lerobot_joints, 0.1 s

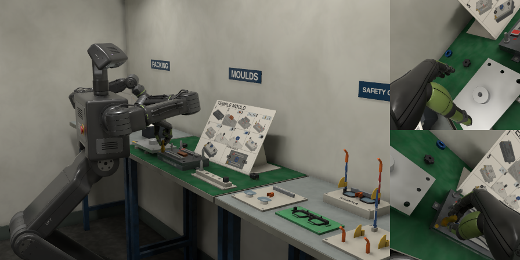R joints 98 -9 -94 109 61 -96 110, 337 148 83, 1 0 -100, 99 13 1, 6, tips 15 35 124, 24 59 126, 6 54 125, -10 43 56, -22 42 51. L joints 110 98 -89 128 88 -73 20, 363 374 157, -1 0 -100, -98 20 1, 96, tips 15 12 123, 21 -104 125, 4 -106 125, -12 -107 122, -28 -104 102. Torso joints 311. Base. Camera -385 -1927 600, 38 90 -20, 92 -39 -1
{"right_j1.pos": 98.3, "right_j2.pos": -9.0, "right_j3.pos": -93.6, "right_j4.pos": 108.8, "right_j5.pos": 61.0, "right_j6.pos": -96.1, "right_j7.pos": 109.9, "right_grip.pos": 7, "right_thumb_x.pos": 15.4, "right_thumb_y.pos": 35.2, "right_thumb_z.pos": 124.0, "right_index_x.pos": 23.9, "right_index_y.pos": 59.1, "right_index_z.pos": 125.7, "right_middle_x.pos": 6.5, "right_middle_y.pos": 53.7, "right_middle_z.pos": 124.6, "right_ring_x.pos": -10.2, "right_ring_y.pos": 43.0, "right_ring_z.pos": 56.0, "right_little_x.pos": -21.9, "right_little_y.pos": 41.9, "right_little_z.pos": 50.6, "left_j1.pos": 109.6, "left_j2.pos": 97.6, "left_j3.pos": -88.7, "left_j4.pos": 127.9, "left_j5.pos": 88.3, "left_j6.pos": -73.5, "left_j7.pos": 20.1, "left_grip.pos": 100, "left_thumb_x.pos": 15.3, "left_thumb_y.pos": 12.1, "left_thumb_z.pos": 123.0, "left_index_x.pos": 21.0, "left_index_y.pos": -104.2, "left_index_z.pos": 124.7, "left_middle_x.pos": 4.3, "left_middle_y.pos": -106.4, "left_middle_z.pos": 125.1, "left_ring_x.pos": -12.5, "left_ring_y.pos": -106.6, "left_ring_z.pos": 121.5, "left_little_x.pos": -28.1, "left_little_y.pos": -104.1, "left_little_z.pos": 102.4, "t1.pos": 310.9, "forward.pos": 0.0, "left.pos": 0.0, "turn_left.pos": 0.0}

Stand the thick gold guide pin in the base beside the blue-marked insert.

{"right_j1.pos": 98.1, "right_j2.pos": -9.0, "right_j3.pos": -93.9, "right_j4.pos": 108.8, "right_j5.pos": 60.6, "right_j6.pos": -95.9, "right_j7.pos": 110.1, "right_grip.pos": 0, "right_thumb_x.pos": 17.0, "right_thumb_y.pos": 48.6, "right_thumb_z.pos": 119.3, "right_index_x.pos": 22.0, "right_index_y.pos": 49.8, "right_index_z.pos": 122.6, "right_middle_x.pos": 6.1, "right_middle_y.pos": 48.8, "right_middle_z.pos": 122.4, "right_ring_x.pos": -10.4, "right_ring_y.pos": 43.2, "right_ring_z.pos": 55.9, "right_little_x.pos": -21.5, "right_little_y.pos": 41.9, "right_little_z.pos": 50.5, "left_j1.pos": 109.6, "left_j2.pos": 97.6, "left_j3.pos": -88.7, "left_j4.pos": 127.9, "left_j5.pos": 88.3, "left_j6.pos": -73.5, "left_j7.pos": 20.1, "left_grip.pos": 100, "left_thumb_x.pos": 15.2, "left_thumb_y.pos": 12.3, "left_thumb_z.pos": 123.4, "left_index_x.pos": 20.6, "left_index_y.pos": -105.3, "left_index_z.pos": 124.8, "left_middle_x.pos": 4.3, "left_middle_y.pos": -106.6, "left_middle_z.pos": 125.1, "left_ring_x.pos": -12.4, "left_ring_y.pos": -106.8, "left_ring_z.pos": 121.5, "left_little_x.pos": -27.4, "left_little_y.pos": -103.4, "left_little_z.pos": 102.3, "t1.pos": 310.8, "forward.pos": 0.0, "left.pos": 0.0, "turn_left.pos": 0.0}
